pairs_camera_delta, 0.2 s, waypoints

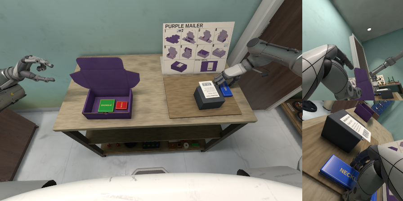R 445 -90 810, 0 55 83, -100 6 -4, 67, tips 12 9 134, 25 93 136, 6 93 136, -11 93 131. L -438 -121 571, 94 24 24, -34 77 54, 34, tips 13 -16 134, 16 -85 136, 6 -47 81, -11 -43 72. Base. Head -3 56. Camera 1472, 0 -55 -83

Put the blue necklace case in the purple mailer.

R: position x=+0 y=+3 z=+3 rotation rx=+0.1 ry=+0.1 rz=-0.1 grip=+1 thumb thumb_x=+0 thumb_y=+0 thumb_z=+0 index index_x=+0 index_y=+0 index_z=+0 middle middle_x=+0 middle_y=+0 middle_z=+0 ring ring_x=+0 ring_y=+0 ring_z=+0 | L: position x=+0 y=+0 z=+0 thumb thumb_x=+0 thumb_y=+0 thumb_z=+0 index index_x=+0 index_y=+0 index_z=+0 middle middle_x=+0 middle_y=+0 middle_z=+0 ring ring_x=+0 ring_y=+0 ring_z=+0 | head pan=-0.1 tilt=-0.1
